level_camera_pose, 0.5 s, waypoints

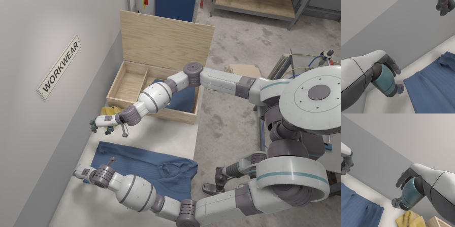R -329 1093 573, -34 94 2, -93 -34 11, 42, tips 22 26 154, 30 89 155, 6 89 155. L -373 1178 337, -13 99 3, 96 14 -26, 37, tips 21 -29 153, 30 -87 155, 6 -87 154. Base. Camera 2146, 5 84 54, 100 -6 0
R418773393466594502407466511042t500500500i500500500m500500500 L407794334487599503596514474037t500500500i500500500m500500500 B500500500

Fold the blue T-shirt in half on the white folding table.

R428779392487599501401487510042i500499500 Lt500499500
